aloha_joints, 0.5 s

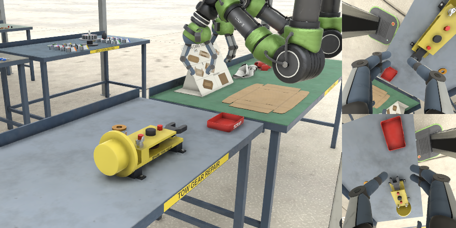R joints -20 -10 132 -22 -87 -151, 415 -144 310, 0 1 -100, -97 26 0, 47, tips 0 -33 145, 12 32 147, -12 32 147. L joints -24 -6 129 -22 -98 -144, 395 108 309, -13 -5 -99, 93 34 -14, 34, tips 0 26 145, 12 -25 146, -12 -25 146. Torso joints 839. Base. Camera -62 1233 565, 42 -85 -32, -89 -45 2
[-0.420, -0.109, 2.259, -0.381, -1.715, -2.513, 0.27, 0.000, 0.026, 0.145, 0.012, -0.025, 0.146, -0.012, -0.025, 0.146, -0.348, -0.175, 2.301, -0.376, -1.526, -2.629, 0.37, 0.000, -0.033, 0.145, 0.012, 0.032, 0.147, -0.012, 0.032, 0.147, 0.839, 0.000, 0.000, 0.000]

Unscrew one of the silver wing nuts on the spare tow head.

[-0.415, -0.111, 2.260, -0.377, -1.711, -2.516, 0.27, 0.000, 0.026, 0.146, 0.012, -0.025, 0.146, -0.012, -0.025, 0.146, -0.352, -0.171, 2.298, -0.379, -1.528, -2.627, 0.38, 0.000, -0.033, 0.145, 0.012, 0.032, 0.147, -0.012, 0.032, 0.147, 0.839, 0.045, 0.087, -0.047]
